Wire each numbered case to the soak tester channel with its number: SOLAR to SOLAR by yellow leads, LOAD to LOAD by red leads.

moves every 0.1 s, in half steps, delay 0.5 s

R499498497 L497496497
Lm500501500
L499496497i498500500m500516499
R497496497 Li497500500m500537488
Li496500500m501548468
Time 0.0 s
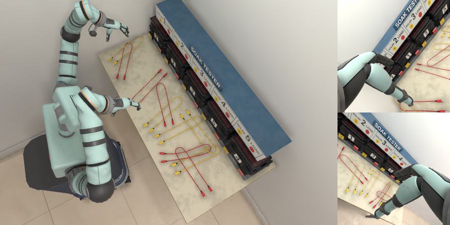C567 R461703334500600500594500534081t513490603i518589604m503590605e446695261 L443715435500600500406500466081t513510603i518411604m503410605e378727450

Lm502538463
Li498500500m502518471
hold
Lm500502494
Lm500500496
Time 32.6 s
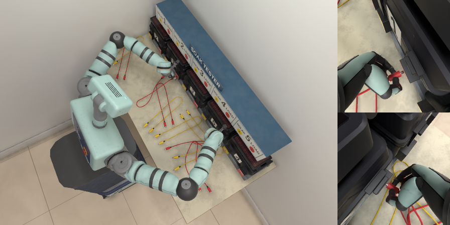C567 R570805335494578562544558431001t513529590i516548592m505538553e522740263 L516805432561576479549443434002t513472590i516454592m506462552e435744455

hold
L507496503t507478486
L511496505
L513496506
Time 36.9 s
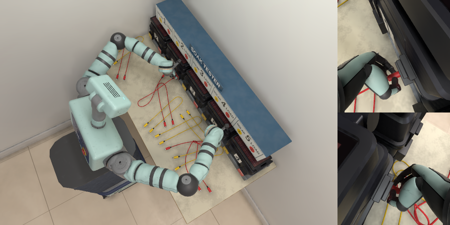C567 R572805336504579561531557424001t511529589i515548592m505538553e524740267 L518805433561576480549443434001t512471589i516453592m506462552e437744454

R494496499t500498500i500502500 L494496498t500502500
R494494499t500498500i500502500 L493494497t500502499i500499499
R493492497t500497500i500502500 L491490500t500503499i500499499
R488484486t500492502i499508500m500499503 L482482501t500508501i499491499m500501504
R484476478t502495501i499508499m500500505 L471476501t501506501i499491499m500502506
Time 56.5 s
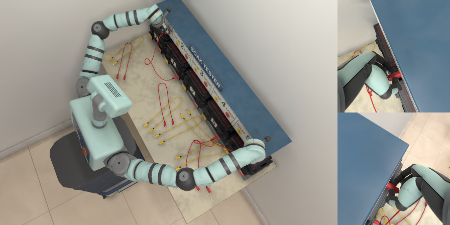C567 R599759307502579562534557426001t513529590i515547591m505537553e522732272 L504759481563575480547443433002t513472590i515454592m506462553e416727456

R501494507
R502498510
R502500510
R503502508
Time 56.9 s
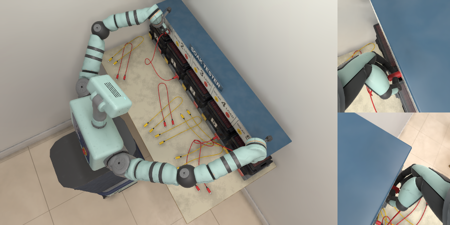C567 R600759307502579562533558425001t512529590i515547591m505537553e523732275 L504759481563575480547443433002t513472590i515454592m506462553e416727456

R505504504
R506502502
R507500503
R507500505
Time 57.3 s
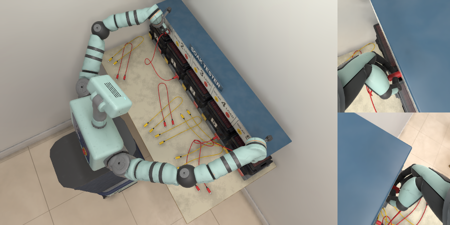C567 R600758307503579562533557425000t512530590i515548592m505537553e523732275 L504759481563575481547443433002t513472590i515453592m506462553e416727456

R506500507500498500500
hold
hold
R499500502t504512493i503487492 L501496498t503488493i503513492
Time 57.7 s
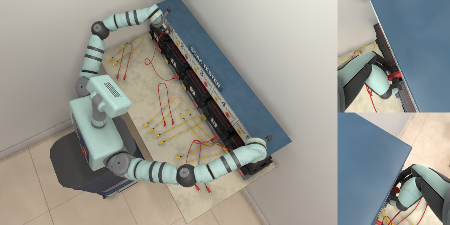C567 R600758307503579562533558425000t512530590i515548592m505537553e523732275 L504759481563575480547443433002t513472590i515454592m506462553e417727456

R494500499t501500500i500499500 L498496495t500499500i500501500
R492500499t500499500i500501500 L496496494t500501500i500499500
R492498499t499499500i500502500 L495496496t500502500i500499500
R493494497t499498500i500502500 L493494497t500502499i500499499
R492490494t499498500i500502500 L490490498t500503499i500498499
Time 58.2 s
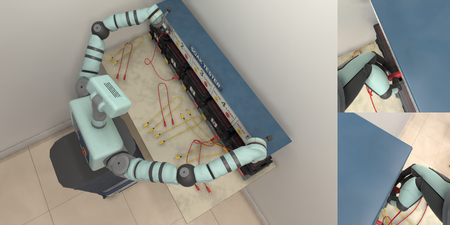C567 R600758308503579562534558425000t511530589i515548592m505537553e523732276 L504759481563575480547443433002t513472590i515454592m506462553e417727456

R488484486t500492501i499508499m500499504 L483482499t500508501i499490499m500501504
R483478479t502494500i499507499m500499506 L471476501t500506501i499490499m500500505
R460476481t502496501i499505500m500499507 L458482497496494500500t501502501i499494500m500500505
R436478487501504503500t502500500i500501500m500500505 L449490493488484502500m499500505
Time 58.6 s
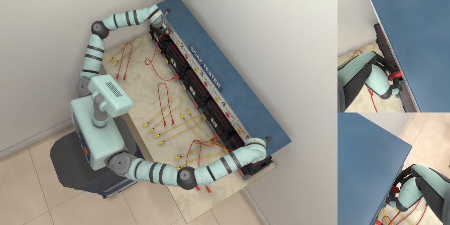C567 R600759307502579562534558426004t512528590i515550592m505537553e522732273 L503759480563575480547443433005t513474590i515451593m506462553e415727456

R418488504502516510500m500500504 L447496492481470505500t501498500i500501500m499500504
R411496518504526515500 L449504491475458507500m500501504
R416504529502534520500t501500500m500500502 L454510491473452508500
R420508535500538524500 L453514493472450510500
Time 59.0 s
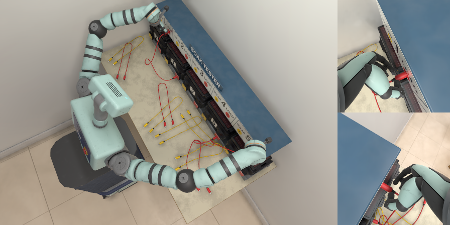C567 R597756304502579562534558426013t512521590i514557591m505536557e521730270 L499756480563575480548443434015t513480590i514442592m506463556e412726456

R422510540499538523500 L453516493475450513500
R423514543495538522500 L449516491477450514500e491498500
R424518545493536521500 L450518489478452515500
R424520550491536520500 L450520489478452515500
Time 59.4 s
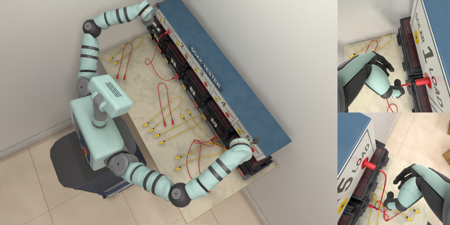C567 R580754306506578563519561423012t514522590i514557591m505536561e515729257 L488756479565574486564436458013t514479590i514443592m505463561e405726457

R428522551488536519500e514492534 L449524491479452517500
R429524554486534518500 L451524492483452519500
R430526557484534517500 L451524492485452520500
R432530556482534516500 L449526491484452521500
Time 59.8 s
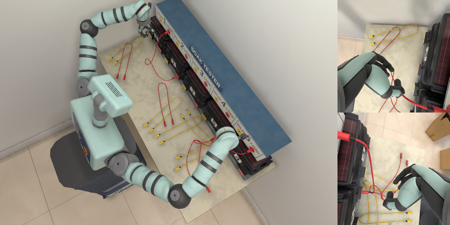C567 R563757315511580558486559421012t514522590i514557591m505536562e514728255 L477760477562578496578438498013t514479590i514443592m506464562e401727458

R436532557479534513500 L452528490486452522500
R437532560477534512500 L454528491488454523500
R440534559476534511500 L453528493487454525500
R444536559474532510500 L453530493489454526500
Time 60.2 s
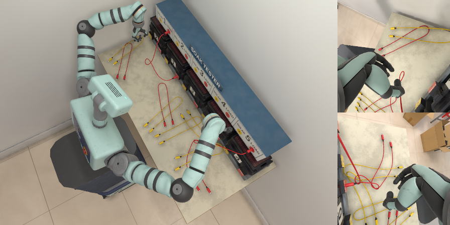C567 R548763326515587547458548423012t514522590i514557591m505536562e516727261 L466766476551586506579451536013t514479590i514443592m506464562e396729459

R446538559473530508500 L456530492490454528500
R449540558472530505500 L457530492490454528500
R454540556469530502500 L459532493492454529500
R456540555467530501500 L462532492493456532500
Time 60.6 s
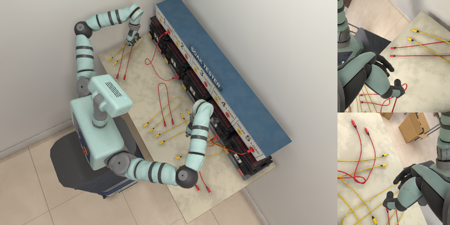C567 R534771338517595527435531431012t514522590i514557591m505536562e521729274 L455773475532594512566469568013t514479590i514443592m506464562e391732460

R459540554466528498500 L464530493494456534500
R463544551464526498500 L466530494494456534500
R466552553471520496500 L467530495494458534500
R467556551482512497500 L472530494496458535500
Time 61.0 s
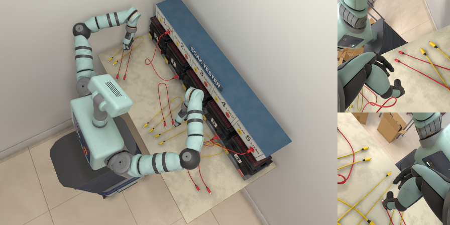C567 R523780351516599501419513444012t514522590i514557591m505536562e525734292 L445781473507599512542487590013t514479590i514443592m506464562e388736461

R477550538492506499500 L474530495498460536500
R488542523498502499500 L474532495497466532500e517506505
R494522508 L478534495498478521500
R496504498 L483534495500490509500
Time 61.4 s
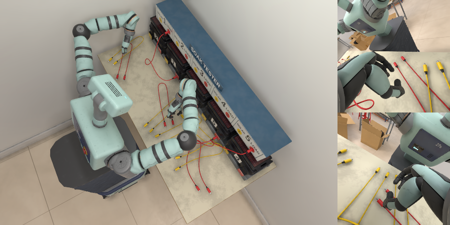C567 R514790363514595471408501460012t514522590i514557591m505536562e524741313 L436789472478597504511499599013t514479590i514443592m506464562e386739462

R497498497 L489520495501498503500
hold
hold
hold
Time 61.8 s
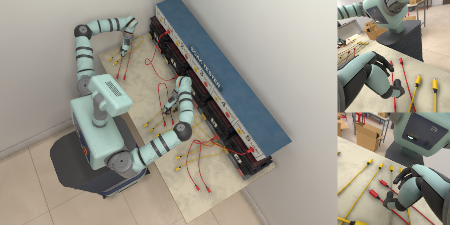C567 R510801371514592463407499464012t514522590i514557591m505536562e520749326 L430797472455589492483501599013t514479590i514443592m506464562e387741463

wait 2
R501498494 L500496496
hold
L500496496
hold
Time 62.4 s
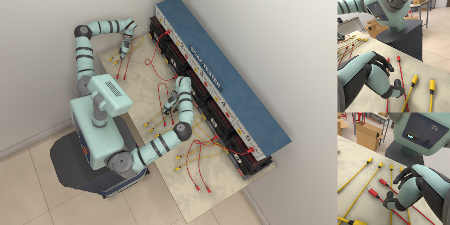C567 R510801371514592464407500463012t514522590i514557591m505536562e520750326 L428801471453588491481500598013t514479590i514443592m506464562e387742463

hold
R505528474506500501500 L469528491500488500500
R512558453510500502500 L442560484500476500500
R510562456 L446562483500482500500
R506552470 L461552485
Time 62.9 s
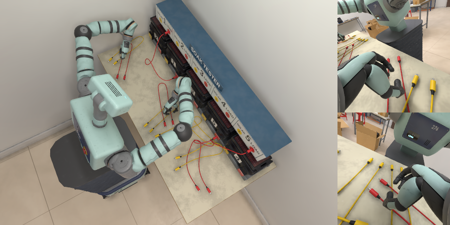C567 R510801370514592464407500463012t514522590i514557591m505536562e520750326 L428801471453588491481500598013t514479590i514443592m506464562e387742463

R505540483 L475540492
R502526490 L487524494
R500512496 L495512496
R499504497502502501500 L497504497
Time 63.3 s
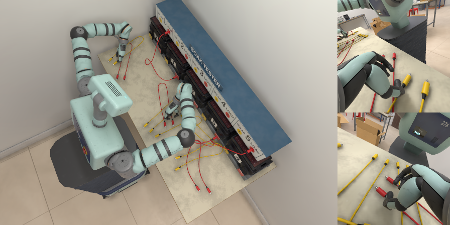C567 R512810365513594468407500463012t514522590i514557591m505536562e524755320 L420810469454587486471500596013t514479590i514443592m506464562e381744462

hold
hold
R499498497 Lt500501500i500499500
hold
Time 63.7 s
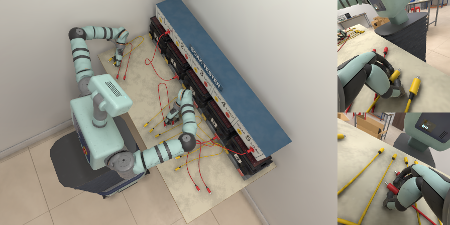C567 R513818362513594468407500463012t514522590i514557591m505536562e526761316 L416818468454587485470500595013t514479590i514443592m506464562e378746462

hold
Re499516502
Re500526500
Rt500504500i500496500 Lt500497501i500504501
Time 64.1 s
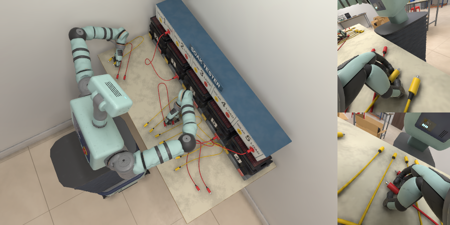C567 R513818362512594468407500464012t514522590i514557591m505536562e526762316 L416819468454588485470500595013t514478590i514443591m506464562e379746462

R499500497t500505500i500495500e498512504 Lt500496501
Re498510504 Li500505500
Ri500495500 Lt500497500i501505500
Ri500495500 Lt500498500i501505500
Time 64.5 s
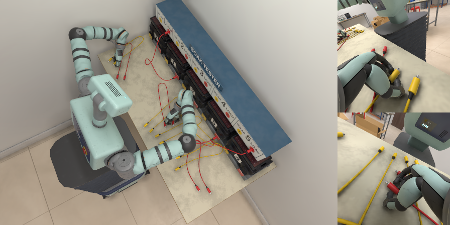C567 R513818362512594468407500464012t514522590i514557591m505536562e526763316 L416819468454588485470500595013t514479590i514442591m506464562e379746462

Rt500501500i501495500 Lt500498500i501505500
Rt500497500i500499500 Lt499499499i500502499
Rt500505497i501493496m500500499 Lt501489494i502510493m500500498
R499498497t502515492i503486490m500500498 Lt502481489i504517487m500500497
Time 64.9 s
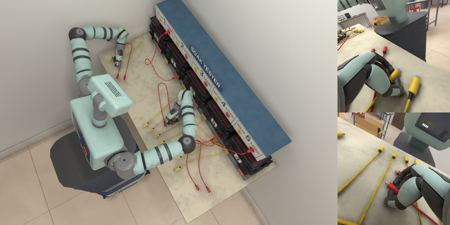C567 R513819362512594468407500464005t515526590i515552592m505536562e526766315 L416819468454588485470500595007t515475591i515447592m506464562e379746462

R499492497t503524485i505480484m500500497
R491480500500498500500t503521487i504482487 L499494497t502484492i503514492m500500497
R472464505503494499500t502518491i503484491m500500497 L499488497
R457456510508484497500t503515493i503486492 L501480498501502498500i503514492m500500497
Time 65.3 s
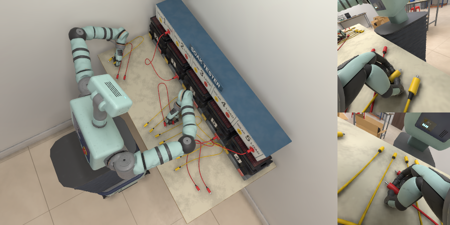C567 R513819362512594468407500464005t515526590i515550592m505536562e526766315 L416819468454588485470500595006t515475591i515450592m506464562e379746462

R451462513516466494500i503486492m500500497 L504468502502510490500
R452472514520454494500t502510495i502489494 L506460502504518480500t501486493m500500497
R458478512520448494500m500500497 L507466503506530470500t501491496i502510494
R460482513520446494500t502513493i503487492 L508474506510538463500i502510495m500500498
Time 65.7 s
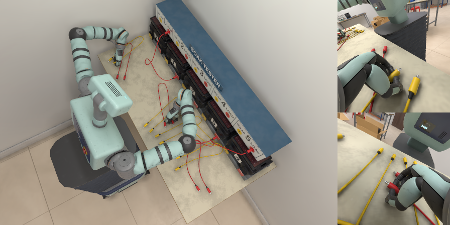C567 R512816362513594469407500463000t514529588i516547590m505536559e526765316 L416818468454587485470500595002t515472589i516452590m506463558e379746462

R461484516518446493500t503516491i504485489 L508478506510542461500t502491497m500500498
R460484517516446494500t503518490i504483488m500501499 L510480507510544461500m500499498
R460484517516444494500t503520488i504481486m500501499 L511482509511544464500
R461486520514444493500t504521486i505480484e481478529 L512482512512544466500
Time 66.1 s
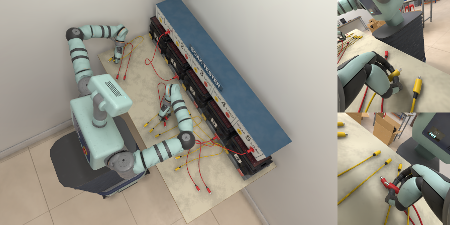C567 R502809366524596486421510440001t514529589i515548591m505536556e525760319 L417812469463592492480501598002t515472589i515452591m506463555e375744461

R460488522511444494500m500501499 L515484511512546466500
R460490522511446494500t504521487 L517486512512548468500
R462490523509446493500 L518486514514548469500
R463492525508444492500 L517488516515548470500
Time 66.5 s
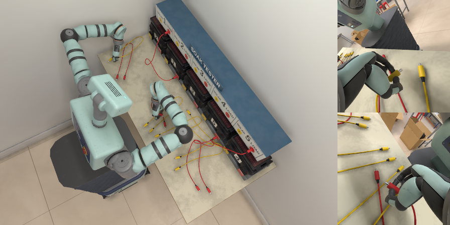C567 R493806371530595510454524415001t514529589i515548591m505537554e522753324 L420808471492599507513494599003t515472590i516452591m506463553e369744458

R463492525506442492500 L518488519516548472500
R465494526507444490500 L520490520516548474500e496508500
R466496529504444491500 L520492520516548474500
R466496529502442490500t504520487i505480485 L521492522517550475500
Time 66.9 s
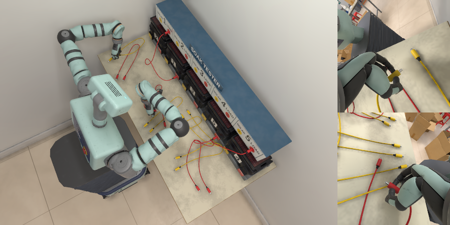C567 R484804377526591531495533406001t515529589i516548591m505538553e517747331 L425806475521597514543478587003t515472590i516452591m506462553e365744456

R468498528503442488500t503516491i504483489m500500499 L520492524520550478500
R470498529501444487500t503512494i503487492 L520492524520550480500t502489495i501511493
R470500529498444488500t502508496i502490494e475488518 L521494522521550481500t503487493i502513491
R472500529498444488500e478494515 L523496523523550482500t503489495i501511493
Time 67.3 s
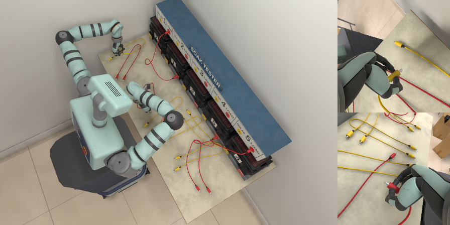C567 R475803385514588545542536417001t515529589i516548591m505538553e508739338 L431804480549587511567455559003t515472590i516452591m506462553e362745455

R474500530497444486500t501509496 L522496525522550484500t504487494i499513491
R477502529498444484500t501510496m500500501 L522494525522550485500t504485493i502515490
R477504529496442483500t502512494i502488492e481498514 L523496523525550487500t503482490i504516488
R479504528495442482500t503515493i502486491e496516514 L524498521527550488500t503480488i504518486
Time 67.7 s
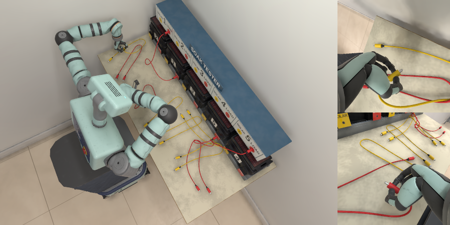C567 R469803391503588548573531439001t515529589i515548591m505538552e503735342 L435803485563578502574439528002t514472590i519452591m506462553e362745455

R482506527495444482500t503517491i503484489e507534509 L524498521526550490500t503479487i505520485
R482508527495446482500t503519489i504482487e511540509 L524498521527550492500
R481508529496450483500t503521488i505481485e506542511 L524496519529550493500t503479487i505521484
R483506525497460486500t503522487i505480484e508536508 L523498518529548493500t503479488i505521485
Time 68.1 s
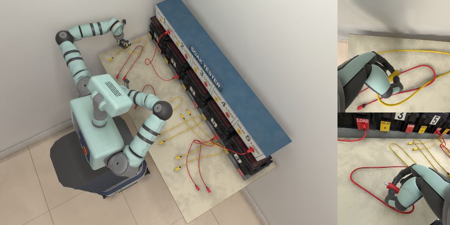C567 R463804399493589545595520476002t515528589i517548591m505538552e497732345 L441803491570571488569429488002t516472589i515452591m506462553e363744455

R490504513499480493500e502520505 L523500518527544494500t503478487i505522483
Rt503519489i504482486e501510503 L522500514521534496500t504478487
Rt503515492i504485490m500500499 L513498506512518498500t504479487i505521483
Rt502510495i502489493 Lt503482490i504518487m500500499
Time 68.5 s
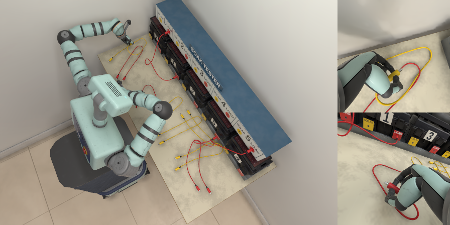C567 R458807405488593535598506518001t515529589i516547591m505538553e497737348 L447803496567570475552432449001t516471589i515452591m506462553e365745456

Rt502509496i502490494 Lt502486494i503515491m500499498
Lt502490496i502511493
Lm499500500
R499498497501498498500 Lm500501501
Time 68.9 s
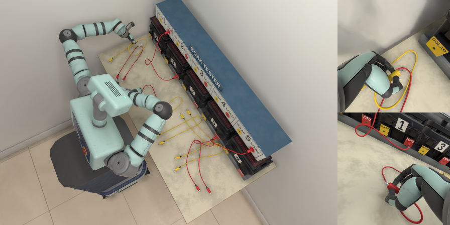C567 R456808408488594533595501531001t515529589i516548591m505538553e497742349 L451804499561573468531441425001t515471589i516452591m506462553e368744457

hold
R499496497500500500500
Re508526501
Re515538500
